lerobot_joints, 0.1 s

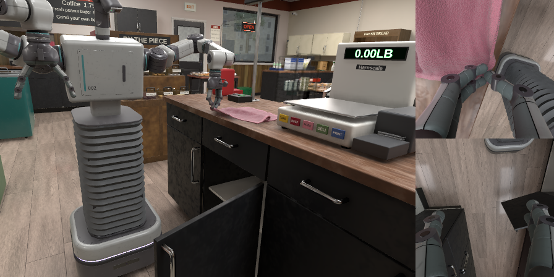R joints 144 57 -122 106 -68 90 132, 489 -252 1059, 0 0 -100, 0 100 0, 126, tips 0 -75 146, 12 74 147, -12 74 147. L joints 68 124 -65 128 -78 76 -71, 300 482 942, 0 0 -100, 22 -97 0, 0, tips 0 7 146, 12 -4 147, -12 -4 147. Torso joints 199. Camera 1464 -238 1185, -82 49 -30, 50 86 3
{"right_j1.pos": 143.5, "right_j2.pos": 57.0, "right_j3.pos": -122.0, "right_j4.pos": 105.7, "right_j5.pos": -67.6, "right_j6.pos": 89.6, "right_j7.pos": 132.2, "right_grip.pos": 100, "right_thumb_x.pos": 0.0, "right_thumb_y.pos": -74.9, "right_thumb_z.pos": 145.6, "right_index_x.pos": 11.5, "right_index_y.pos": 73.6, "right_index_z.pos": 146.7, "right_middle_x.pos": -11.5, "right_middle_y.pos": 73.6, "right_middle_z.pos": 146.7, "left_j1.pos": 67.7, "left_j2.pos": 123.9, "left_j3.pos": -65.4, "left_j4.pos": 127.7, "left_j5.pos": -77.9, "left_j6.pos": 76.5, "left_j7.pos": -70.8, "left_grip.pos": 0, "left_thumb_x.pos": 0.0, "left_thumb_y.pos": 7.5, "left_thumb_z.pos": 145.5, "left_index_x.pos": 11.5, "left_index_y.pos": -3.5, "left_index_z.pos": 147.1, "left_middle_x.pos": -11.5, "left_middle_y.pos": -3.8, "left_middle_z.pos": 147.0, "t1.pos": 198.6}

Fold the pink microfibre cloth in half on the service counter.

{"right_j1.pos": 143.6, "right_j2.pos": 57.0, "right_j3.pos": -122.0, "right_j4.pos": 105.8, "right_j5.pos": -67.5, "right_j6.pos": 89.7, "right_j7.pos": 132.3, "right_grip.pos": 100, "right_thumb_x.pos": 0.0, "right_thumb_y.pos": -74.9, "right_thumb_z.pos": 145.6, "right_index_x.pos": 11.5, "right_index_y.pos": 73.6, "right_index_z.pos": 146.8, "right_middle_x.pos": -11.5, "right_middle_y.pos": 73.6, "right_middle_z.pos": 146.8, "left_j1.pos": 69.3, "left_j2.pos": 127.9, "left_j3.pos": -68.2, "left_j4.pos": 131.3, "left_j5.pos": -78.1, "left_j6.pos": 75.0, "left_j7.pos": -78.4, "left_grip.pos": 0, "left_thumb_x.pos": 0.0, "left_thumb_y.pos": -25.6, "left_thumb_z.pos": 122.7, "left_index_x.pos": 11.5, "left_index_y.pos": 24.0, "left_index_z.pos": 130.0, "left_middle_x.pos": -11.5, "left_middle_y.pos": 22.8, "left_middle_z.pos": 130.6, "t1.pos": 198.0}
